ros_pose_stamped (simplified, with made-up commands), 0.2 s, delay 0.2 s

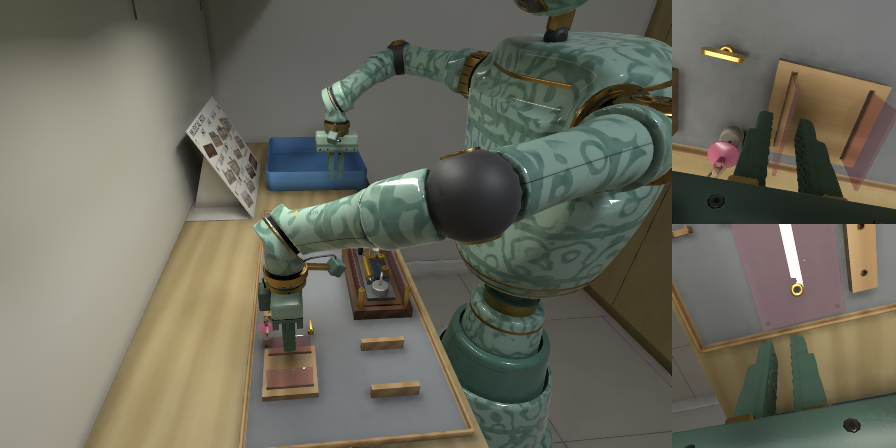R 398 -334 137, 0 0 -100, 100 -1 0, 13. L 537 198 56, -1 0 -100, 0 100 0, 20. Base. Camera 528 703 570, -11 -86 -49, -99 11 3
right_pose: {position: {x: 0.3983, y: -0.3343, z: 0.1366}, orientation: {x: -0.711, y: -0.703, z: -0.002, w: 0.001}}
right_gripper: {position: 0.0129}
left_pose: {position: {x: 0.5373, y: 0.1976, z: 0.0559}, orientation: {x: 0.001, y: -1.000, z: -0.001, w: 0.004}}
left_gripper: {position: 0.0198}
base: {forward: 0.0000, left: 0.0000, turn_left: 0.000}

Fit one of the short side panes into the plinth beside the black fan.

right_pose: {position: {x: 0.3982, y: -0.3343, z: 0.1365}, orientation: {x: -0.711, y: -0.703, z: -0.002, w: 0.001}}
left_pose: {position: {x: 0.5371, y: 0.1980, z: 0.0554}, orientation: {x: 0.002, y: -1.000, z: -0.001, w: 0.004}}
left_gripper: {position: 0.0000}
base: {forward: -0.0001, left: 0.0001, turn_left: 0.000}
